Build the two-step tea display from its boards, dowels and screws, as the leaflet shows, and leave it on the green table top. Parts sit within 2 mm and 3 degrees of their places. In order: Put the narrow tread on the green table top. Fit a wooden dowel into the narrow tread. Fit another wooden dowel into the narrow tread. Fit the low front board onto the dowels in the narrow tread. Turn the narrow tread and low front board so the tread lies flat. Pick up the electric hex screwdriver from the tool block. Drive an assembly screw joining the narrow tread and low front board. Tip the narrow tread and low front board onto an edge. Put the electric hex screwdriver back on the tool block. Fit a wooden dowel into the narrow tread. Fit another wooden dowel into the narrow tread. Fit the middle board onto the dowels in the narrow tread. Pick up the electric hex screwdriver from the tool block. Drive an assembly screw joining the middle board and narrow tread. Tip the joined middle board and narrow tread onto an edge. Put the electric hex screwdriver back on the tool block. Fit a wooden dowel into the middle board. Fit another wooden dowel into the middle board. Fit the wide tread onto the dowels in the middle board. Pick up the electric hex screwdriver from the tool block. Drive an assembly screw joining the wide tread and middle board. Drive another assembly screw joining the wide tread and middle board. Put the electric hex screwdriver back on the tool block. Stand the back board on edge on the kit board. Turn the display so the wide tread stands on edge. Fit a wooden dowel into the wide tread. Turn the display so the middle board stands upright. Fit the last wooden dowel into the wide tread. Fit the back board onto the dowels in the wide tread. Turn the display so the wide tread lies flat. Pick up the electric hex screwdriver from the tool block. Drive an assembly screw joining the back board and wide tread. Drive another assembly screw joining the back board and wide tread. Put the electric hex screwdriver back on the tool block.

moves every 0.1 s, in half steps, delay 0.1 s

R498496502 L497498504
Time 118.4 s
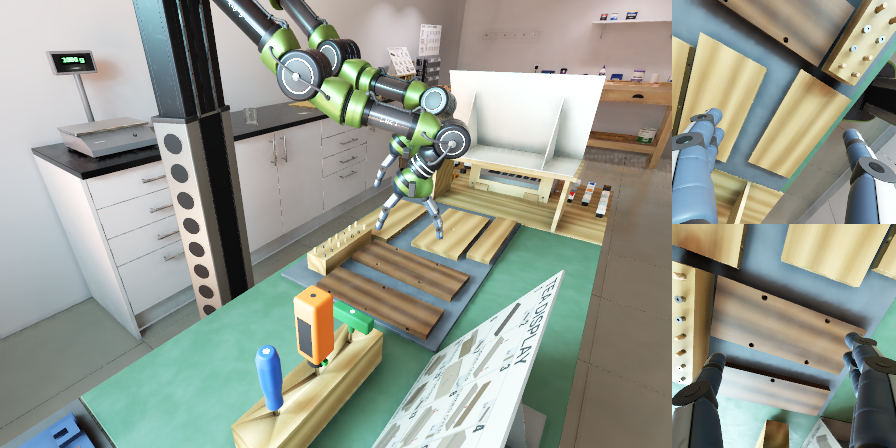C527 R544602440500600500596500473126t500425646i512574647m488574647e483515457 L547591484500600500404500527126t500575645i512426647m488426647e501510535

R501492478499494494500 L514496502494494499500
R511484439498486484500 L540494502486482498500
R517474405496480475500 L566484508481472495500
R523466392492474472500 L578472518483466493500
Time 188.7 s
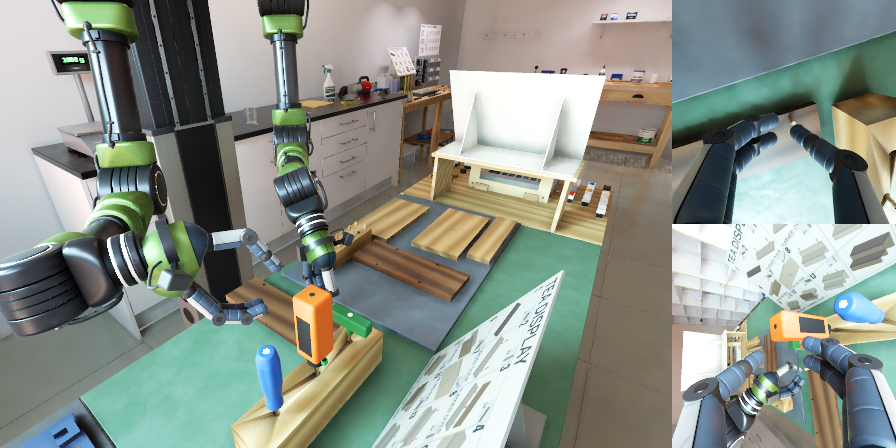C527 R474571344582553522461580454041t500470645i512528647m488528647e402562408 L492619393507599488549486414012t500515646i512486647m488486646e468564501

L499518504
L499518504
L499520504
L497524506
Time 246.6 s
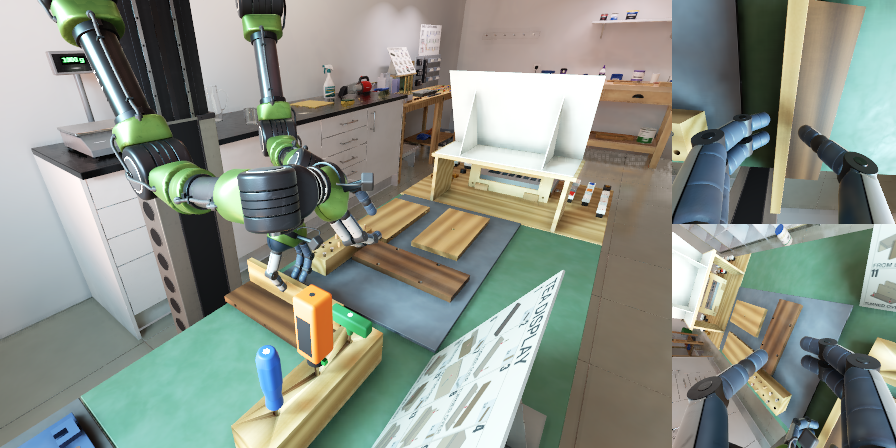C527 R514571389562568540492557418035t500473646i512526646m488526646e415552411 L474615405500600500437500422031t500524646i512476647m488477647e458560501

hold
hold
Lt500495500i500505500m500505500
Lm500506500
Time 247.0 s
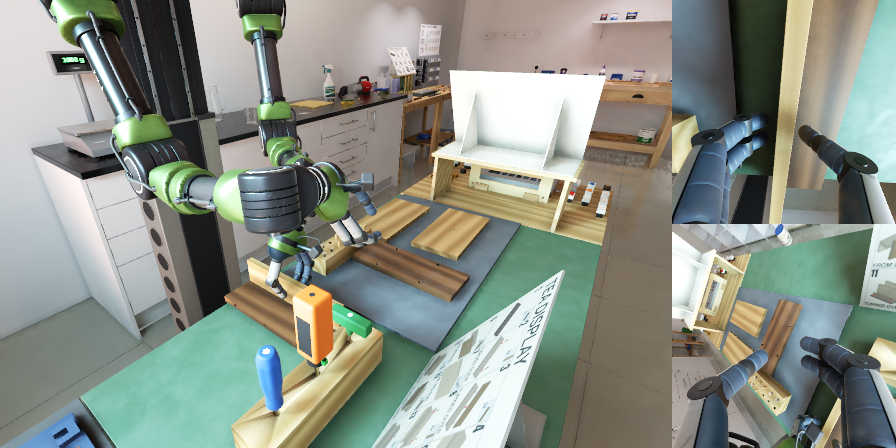C527 R514571389562568541492557418035t500473646i512526646m488526646e415552411 L474619405500600500437500422031t500524646i512476647m488477647e458560501

L500500502t500495500i500506500m500506500
Lt500494500i500506500m500506500
Lt500495500i500506500m500506500
Lt500494500i500506500m500506500
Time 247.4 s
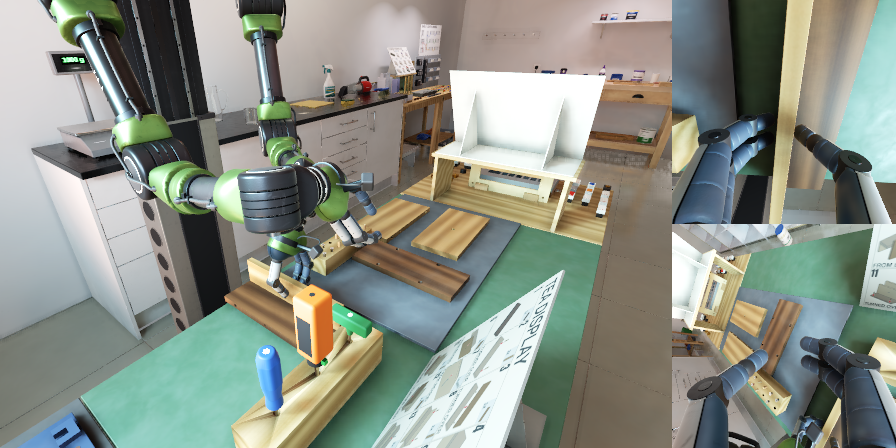C527 R514571389562568541492557418035t500473646i512526646m488526646e415552411 L474619405500600500437500422016t500517646i512483647m488484647e458560501

Lt500494500i500506500m500503500
Lt500492496i500507497m500507497
Lt500476486i500519490m500521490
Lt500463474i500531482m500532482
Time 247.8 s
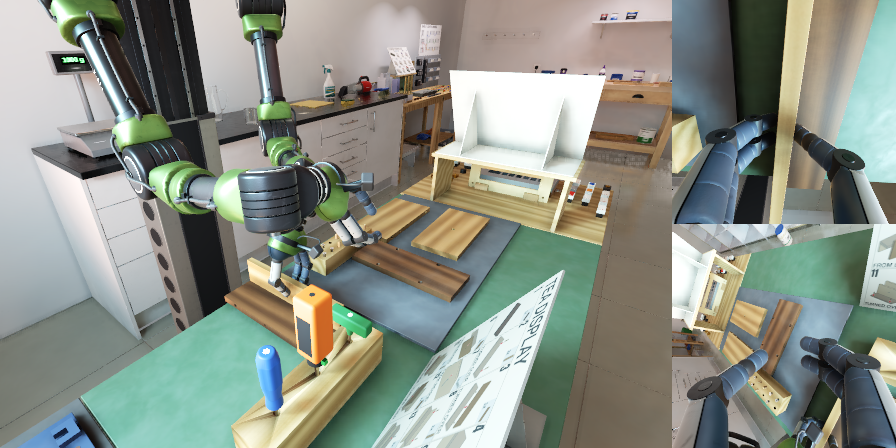C527 R514571389562568541492557418035t500473646i512526646m488526646e415552411 L474619405500600500437500422011t500514646i512486648m488486647e458560501

Lt500460470i500533480m500534479
hold
Lt500462472
hold
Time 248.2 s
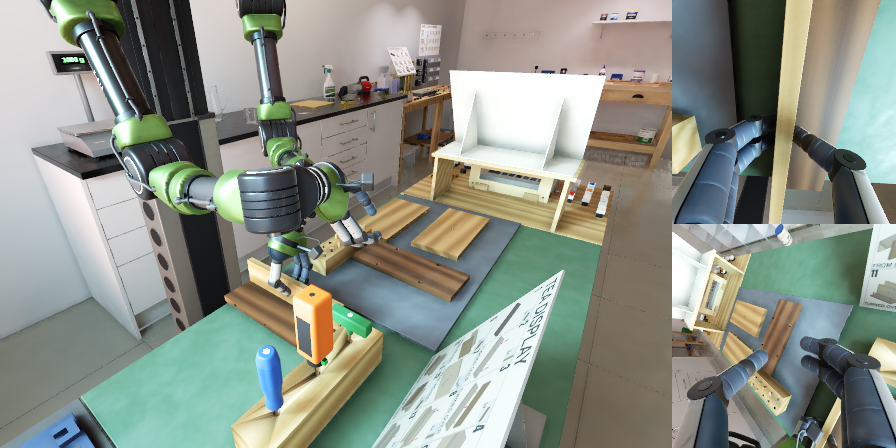C527 R514571389562568541492557418035t500473646i512526646m488526646e415552411 L474619405500600500437500422008t500512644i512487646m488487646e458560501

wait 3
L500494502
L500492502
hold
hold
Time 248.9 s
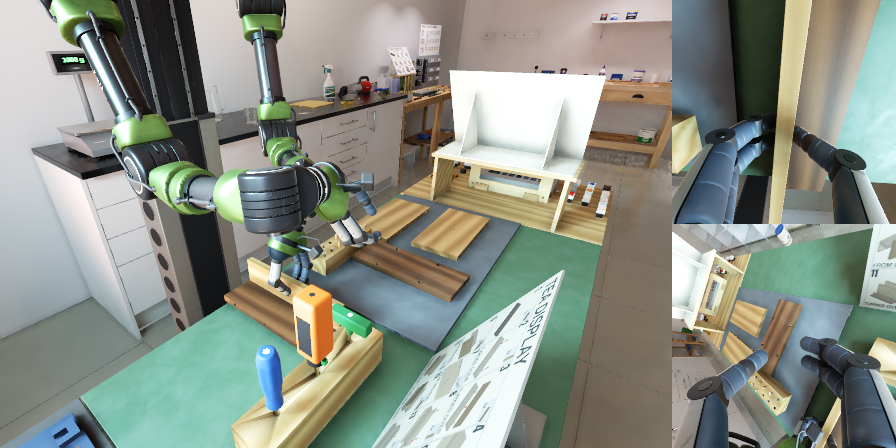C527 R514572389562568541492557418035t500473646i512526646m488526646e415552411 L474619405500600500437500422008t500512644i512487646m488487646e458560501

hold
L500466502
L499436506
L495410517496502497500
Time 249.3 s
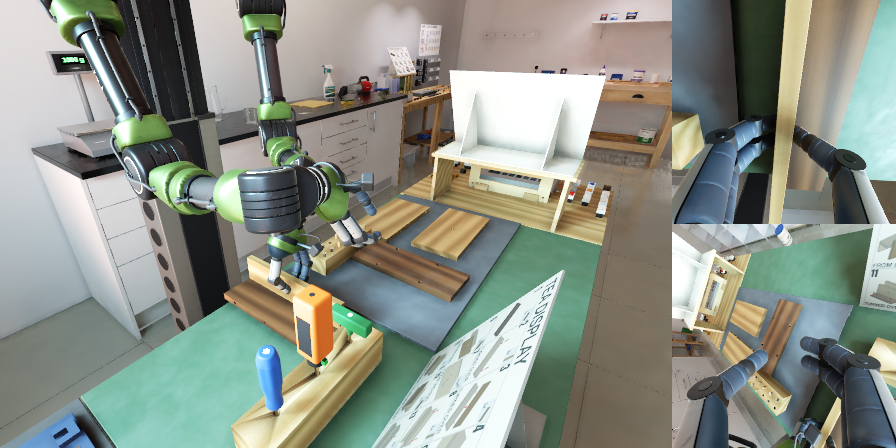C527 R514572389562568541492557418035t500473646i512526646m488526646e415552411 L474614405500600500437500422008t500512644i512487646m488487646e458560501

L492402537493504495500
L491398557487506492500
L491396571483508489500
L497398583480510485500
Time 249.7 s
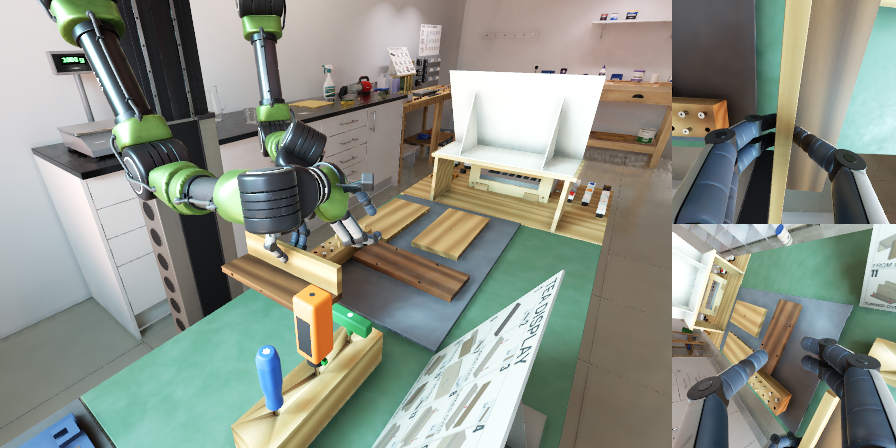C527 R514572389562567541492557418035t500473646i512526646m488526646e415552411 L473598411504600494435498424008t500512644i512487646m488487646e456562507

L505400586478510483500
L521404588475512480500
R494500499498500498500 L535410586473514480500
R467506479500496490500 L552422583469516477500
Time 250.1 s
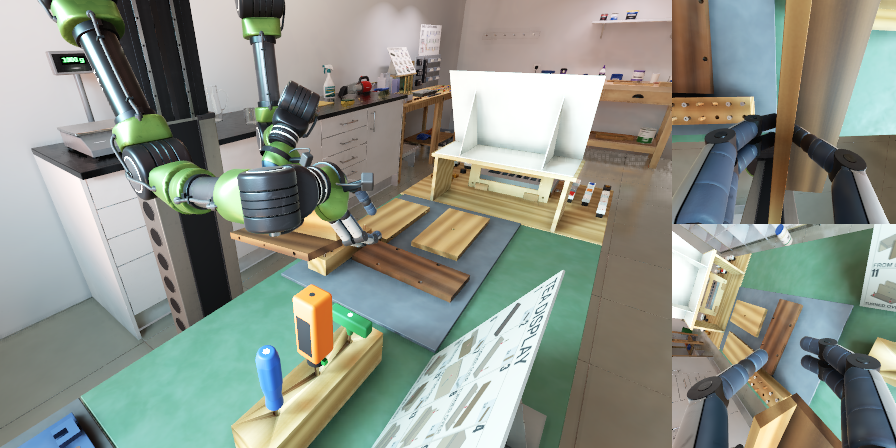C527 R514571389562567541492557418035t500473646i512526646m488526646e415552411 L475581426514597479429495429008t500512644i512487646m488487646e452564521

R439512462503492480500 L565434577469516475500
R435516474504488472500 L576446568467516475500
R451520505505486466500 L584454561467516475500
R481522548505484464500 L595468555467516475500
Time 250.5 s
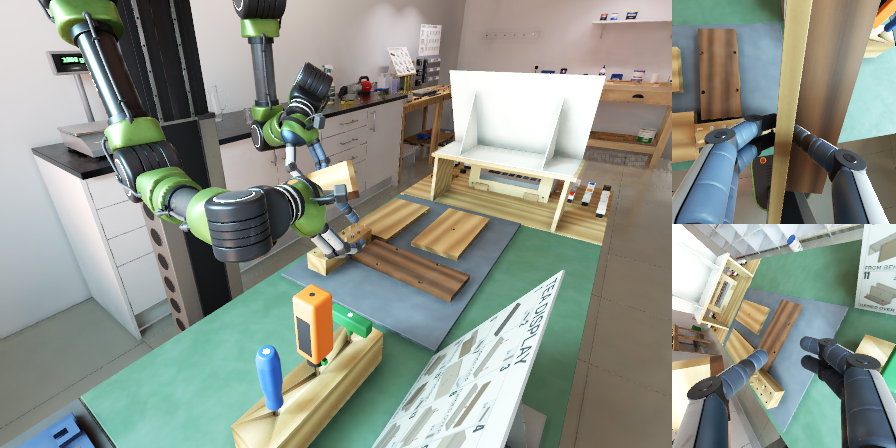C527 R504574385569556546506558419035t500473646i512526646m488526646e410554410 L490568440525586456421492440008t500512644i512487646m488487646e445565535

R505522576505484466500 L604480548467514475500
R528518597505486470500 L614498538469514475500
R541514603504490474500 L619512526471514477500t500463473i500534479m500535479
R547512604503492478500 L619526514473512478500
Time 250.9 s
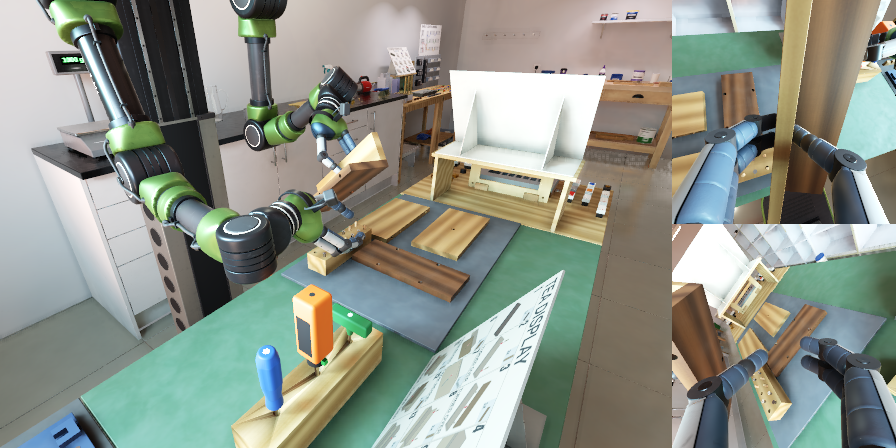C527 R507577398574542553523558422035t500473646i512526646m488526646e408556415 L507566446531573440415494448008t500512644i512487646m488487646e442565535

R551510603503492482500 L619538504475510480500
R553508601502494484500 L614546495478510483500
R552506595502494488500 L605548490482508485500
R534504566501496492500 L570532493487504490500
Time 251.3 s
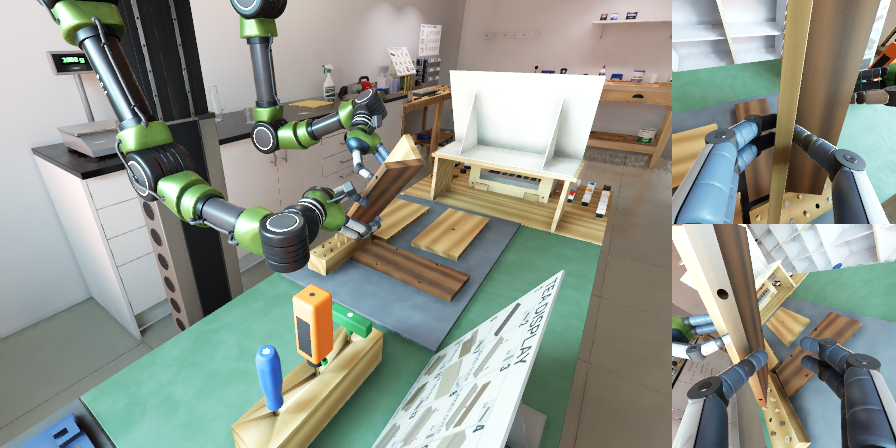C527 R517579416575533557533556424034t500475645i512526646m488526646e410557421 L529574446534560427411496455007t500512644i512487646m488487646e449565530

R517500535501498496500 L531514495t500465476m500537477
Rt500495501 L505502497498500498500t500469480i500538476m500540475
hold
Rt500494501
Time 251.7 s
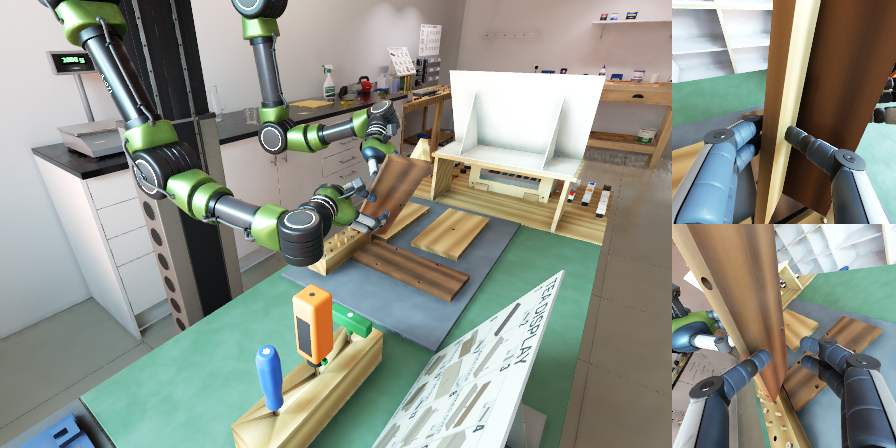C527 R520579423576531558535555424032t500477645i512526646m488526646e412557423 L536577445534555424410497457007t500508641i512485647m488484648e455565528

Rt500493501 Lt500470482m500541474
hold
Rt500493501
Rt500494501
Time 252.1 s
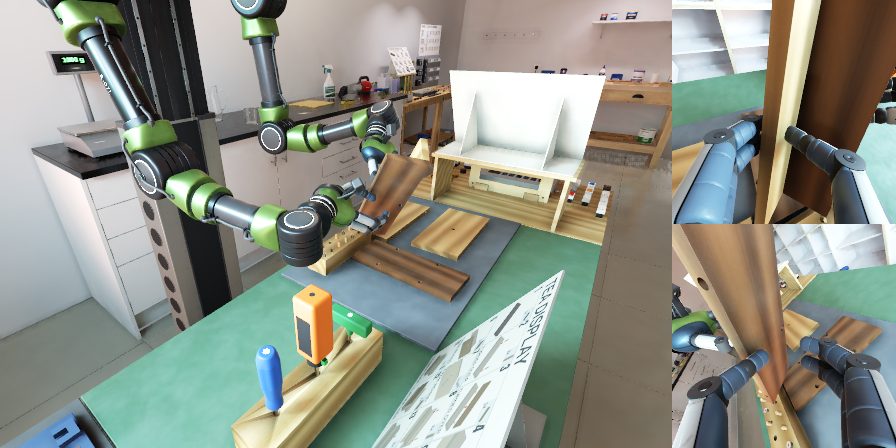C527 R520579422576531558535555425034t500475645i512526646m488526646e412557423 L536577445534555424410497457007t500508641i512485647m488484648e455565528

Rt500494502
Rt500494502 Lt500471483i500539474m500542473
R497496504498502502500
R500496516495514505500
R503494531492526511500
R504490543491536517500 Lt500472484i500540474m500542472
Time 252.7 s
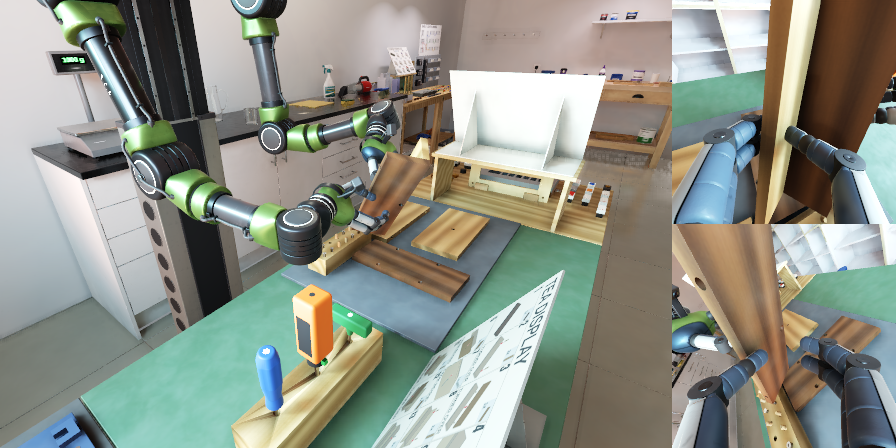C527 R521579423577533554531555422034t500474645i512526646m488526646e408559426 L536577445534555424410497457007t500508641i512484648m488483648e455565528

R505488547491540517500t500493501 Lt500473486i500541473
R507490548491542519500 Lt500470479i500539477m500541476
R515494549489540517500t500489502
R530504543492530513500t500486503 L484496487
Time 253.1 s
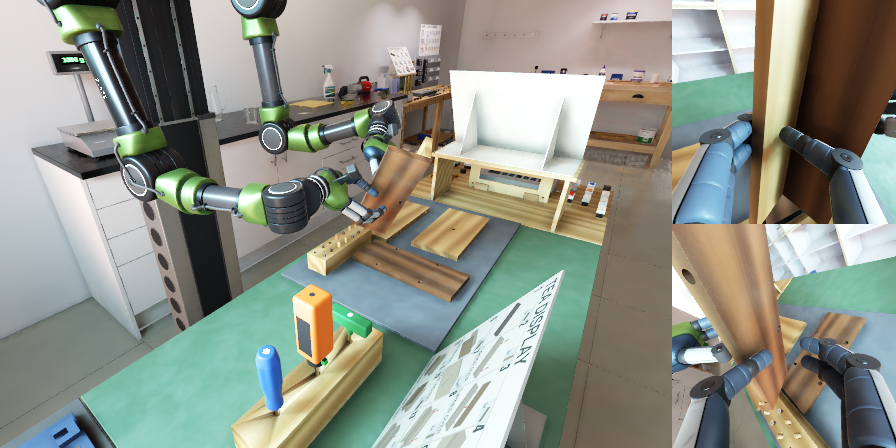C527 R521578429583542536509554416029t500480644i512526646m488526646e399563434 L537577446534555424410497457008t500503638i512478649m488477649e455565528

R543514537493520509500t500493504i500497500m500496500 Lt500476483
R542516529t500495504i500496500
R493494495500498498500t500494505i500496500m500496500 L494498499500500500500t500481486
Rt500490508i500496500m500496500
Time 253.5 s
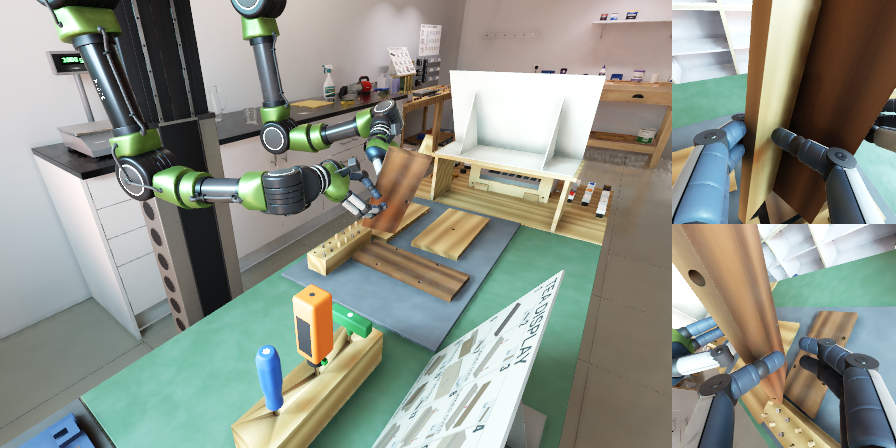C527 R523579433585547525497552415011t500496638i512524646m488523646e396564437 L539577447535555424410497456006t500495635i512473649m488470649e456565527

R487492492500498500500t500491507i500496500m500496500
Rt500497504i500496500m500496500 Lt500478485i500543477m500545477
Rt500498503i500496500m500496500
Rt500499503i500496500m500496500
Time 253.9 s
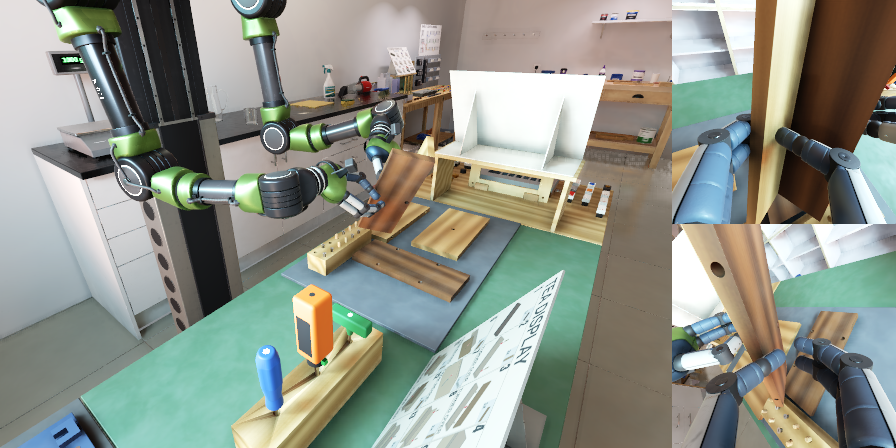C527 R521578431585545528500553415008t500494643i512519646m488519646e395564437 L539577447534554423410497457005t500499636i512478649m488476650e456565527

Rt500499502i500496500m500496500
Rt500499502i500496500m500496500
Ri500496500m500496500
Ri500496500m500496500 Lt500477483i500542478m500543478
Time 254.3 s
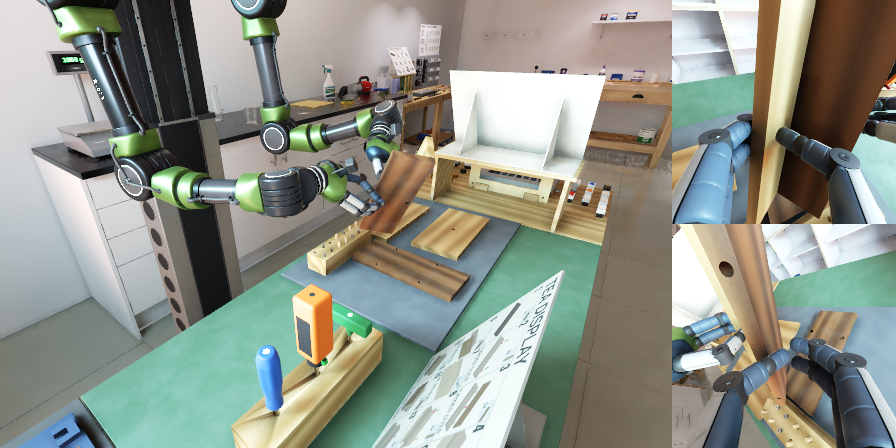C527 R521578431584546528499552415000t500498643i512515646m488514646e395564437 L539577447535555424410497457005t500500637i512478649m488477649e456565527

R496496501t500484503i500501500m500501500
R482494497t500478503i500505500m500505500
R469492493t500481503i500501500m500501500
R469480493498502502500t500475501i500508500m500508500
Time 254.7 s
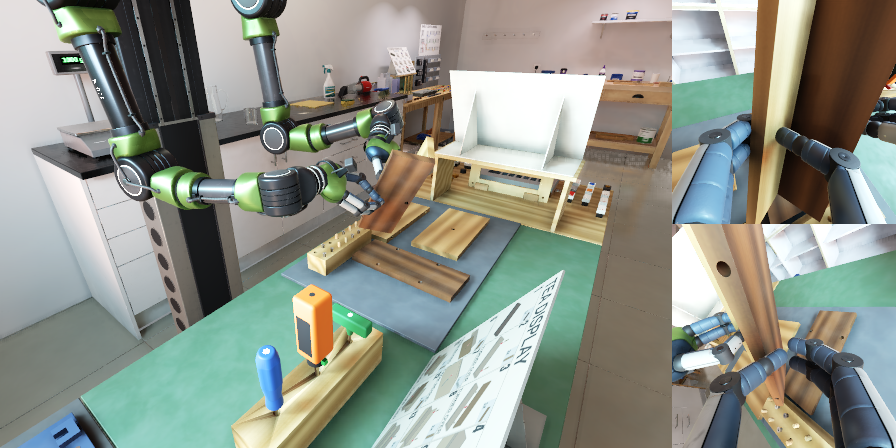C527 R520578431584546527499552415005t500492643i512514646m488513646e394564437 L539577447535555424410497457005t500500636i512478649m488476649e456565527

R478466497496506501500t500473500i500511500m500511500
R492452501496508501500t500475500
R501450504495508503500t500498500 Lt500474480i500539478
R507446505495510503500t500508501
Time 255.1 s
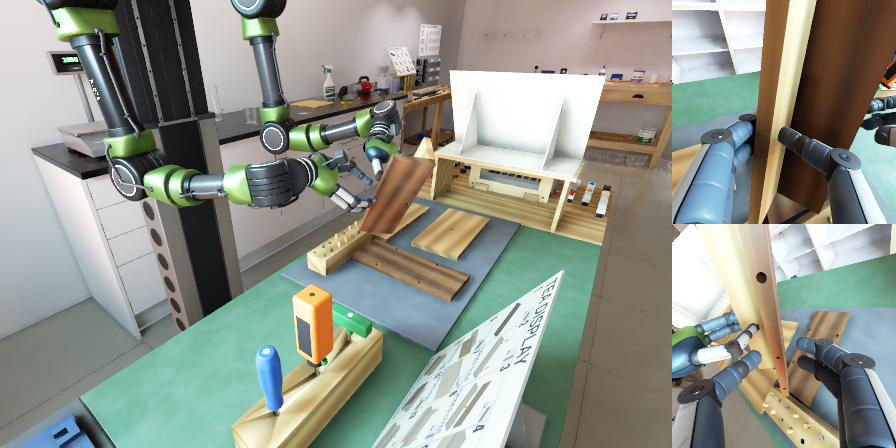C527 R517573430585547524496551414043t500463645i512523646m488523646e391564439 L539577447535555424410497457005t500501638i512480649m488478649e456565527

R509448505493510503500t500511501
R506462503
hold
hold
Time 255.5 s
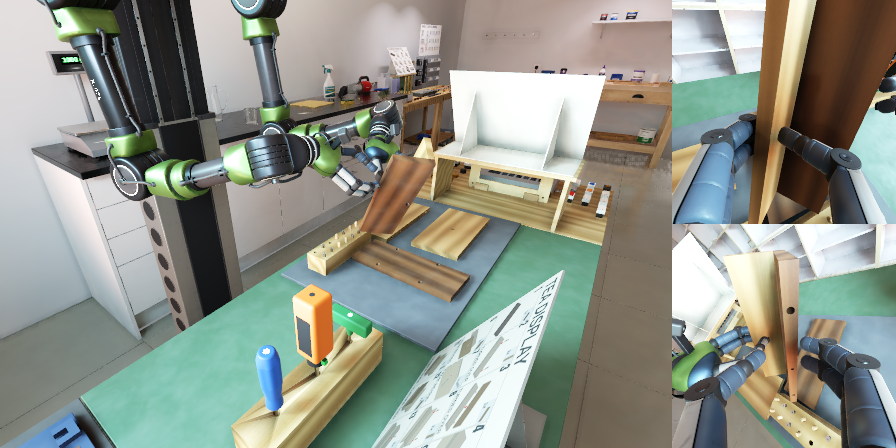C527 R518565431585550518491548413037t500472645i512526646m488526646e391564439 L539577447535555424410498457005t500501637i512480649m488478649e456565527

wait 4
Lt500474479i500539479m500541479
hold
hold
hold
R499510492503492494500
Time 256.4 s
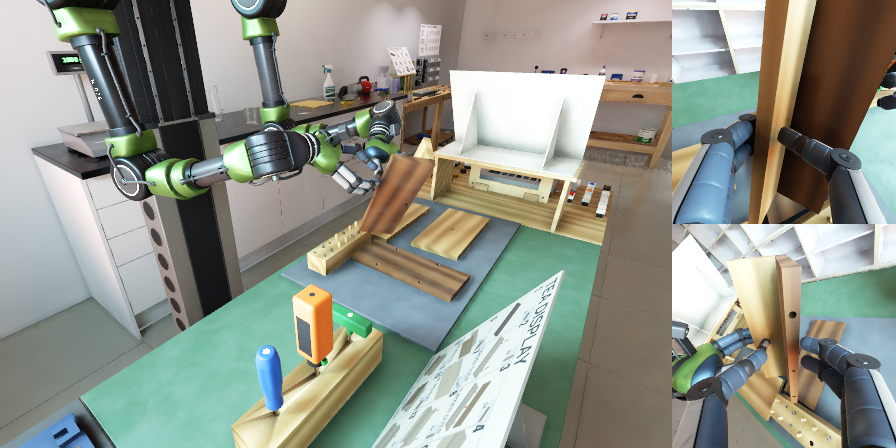C527 R518564431585550518490548413036t500473646i512526646m488526646e392564439 L538577447535555424410498457005t500501637i512480649m488478649e456565527

R506522485508486489500
R522528489
R538526502505494495500
R547526511 Lt500473478m500541480
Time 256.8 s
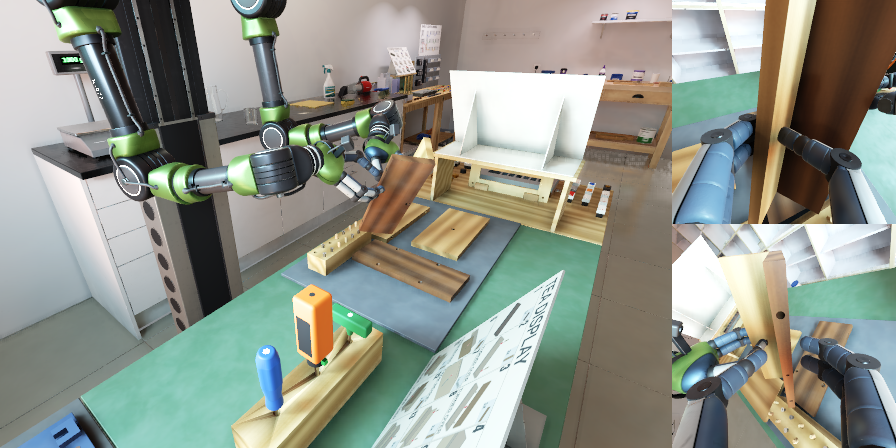C527 R521568429586545525498551414036t500473646i512526646m488526646e394564437 L538577447535555424410498457005t500501637i512480649m488478649e456565527

R548524516
R542522517
R536518514
R521512509
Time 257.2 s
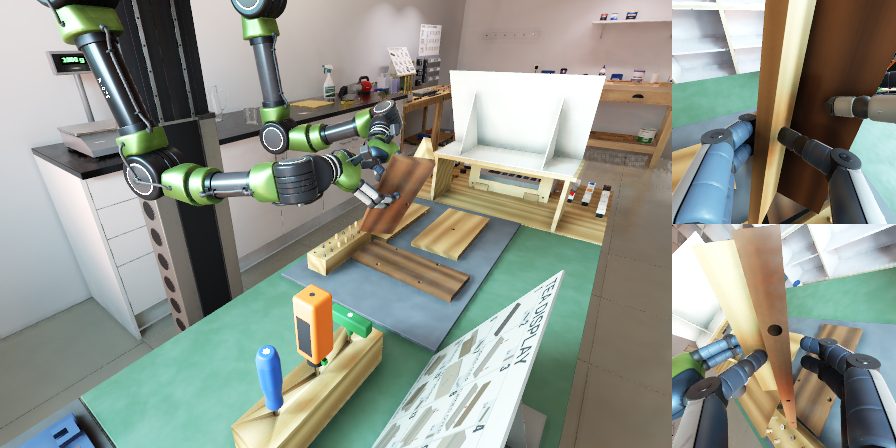C527 R530573432586545525499551414036t500473646i512526646m488526646e401562435 L539577447535555424410498457005t500501637i512480649m488478649e456565527

R510504503
hold
Rt500504500i500496500m500496500
Rt500505500m500495500
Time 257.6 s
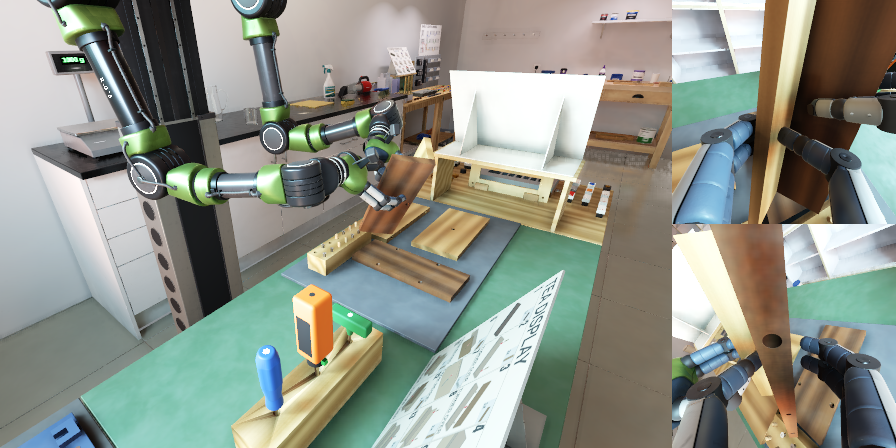C527 R532574433586545525499551414036t500473646i512526646m488526646e403562435 L539577447535555424410498457005t500501637i512480649m488478649e456565527

Rt500505500i500496500
Rt500505500i500496500m500495500
Rt500505500i500496500m500495500 Lt500473477
Rt500505500i500496500m500495500
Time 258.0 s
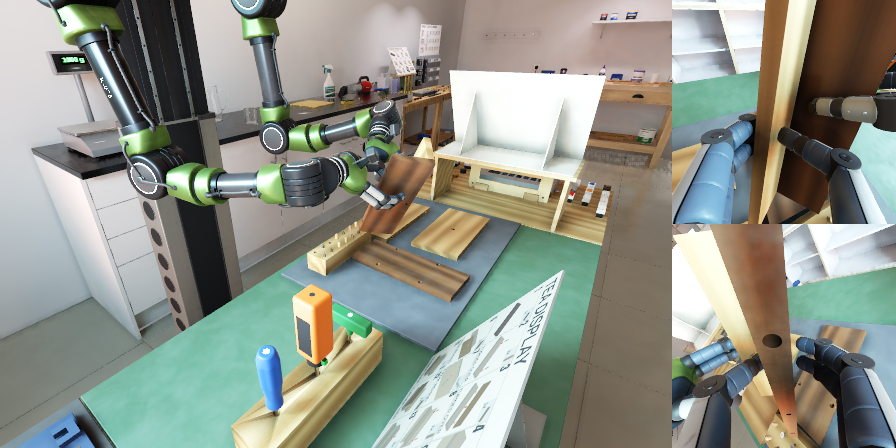C527 R532574433586545525499551414024t500479646i512521646m488520646e403562435 L539577447535555424410498457005t500501637i512480649m488478649e456565527

Rt500505500i500496500m500495500
Rt500505500i500496500m500495500
Rt500505500i500496500m500495500
Rt500500499i500496500m500495500 Lt500472476i500539480m500540481
